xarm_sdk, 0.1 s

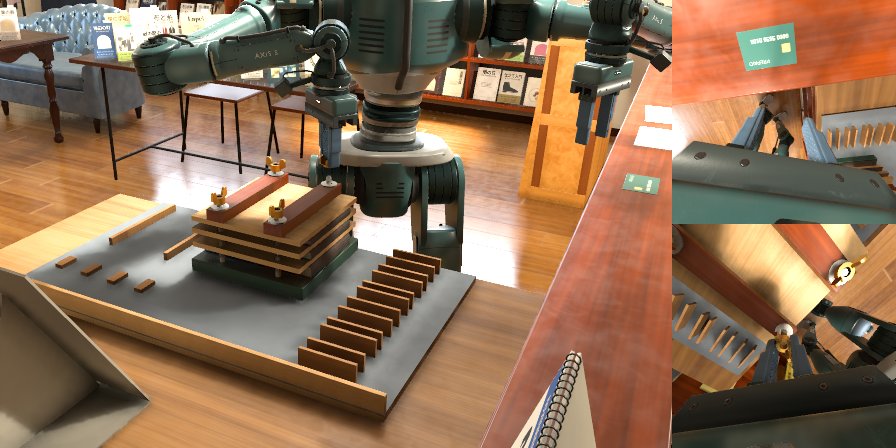R 308 -153 193, 0 0 -100, -91 -41 0, 18. L 391 286 264, 0 0 -100, 62 -79 0, 54. Base. Camera 1488 -227 603, -91 7 -42, 7 100 2
right.set_servo_cartesian([308.3, -152.7, 192.7, -179.9, -0.1, -65.9])
right.set_gripper_position(142)
left.set_servo_cartesian([391.1, 286.1, 263.7, -179.9, 0.0, 38.2])
left.set_gripper_position(416)
base.move(0.0, 0.0, 0.0)

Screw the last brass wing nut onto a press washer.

right.set_servo_cartesian([308.3, -152.8, 192.7, -179.9, 0.1, -65.9])
right.set_gripper_position(0)
left.set_servo_cartesian([391.1, 286.0, 263.7, -179.9, 0.0, 38.2])
